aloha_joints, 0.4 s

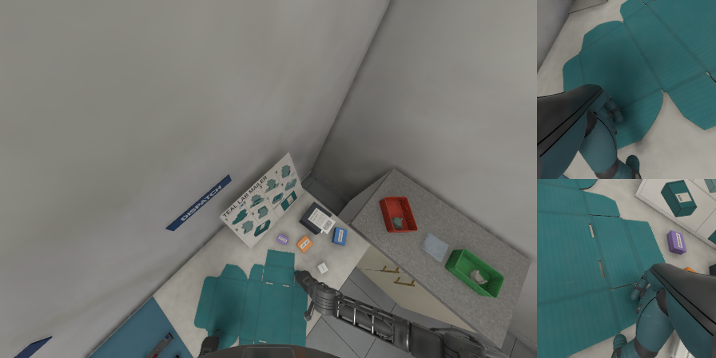R joints -9 43 -70 96 -10 -40 47, 116 -167 15, -27 -19 -94, 77 55 -33, 37, tips 15 12 111, 15 83 112, 6 44 74, -10 40 66. L joints -52 33 -44 88 -63 -35 104, -113 212 14, -33 -1 -94, -94 0 33, 35, tips 15 -12 111, 15 -81 112, 6 -43 75, -10 -40 66. Torso joints 704. Base. Head 0 66. Camera 220 0 995, 41 0 -91, 0 -100 0
[-0.906, 0.583, -0.773, 1.536, -1.099, -0.613, 1.816, 0.37, 0.015, -0.012, 0.111, 0.015, -0.081, 0.112, 0.006, -0.043, 0.075, -0.010, -0.040, 0.066, -0.162, 0.742, -1.215, 1.672, -0.182, -0.690, 0.827, 0.38, 0.015, 0.012, 0.111, 0.015, 0.083, 0.112, 0.006, 0.044, 0.074, -0.010, 0.040, 0.066, 0.704, 0.000, 0.000, 0.000, 0.000, 1.151]

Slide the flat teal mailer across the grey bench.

[-0.932, 0.588, -0.770, 1.493, -1.174, -0.598, 1.901, 0.40, 0.015, -0.012, 0.112, 0.015, -0.087, 0.114, 0.006, -0.043, 0.075, -0.011, -0.040, 0.066, -0.298, 0.757, -1.193, 1.684, -0.342, -0.678, 0.919, 0.40, 0.015, 0.012, 0.111, 0.015, 0.086, 0.115, 0.006, 0.044, 0.075, -0.010, 0.040, 0.067, 0.703, 0.000, 0.000, 0.000, 0.000, 1.151]
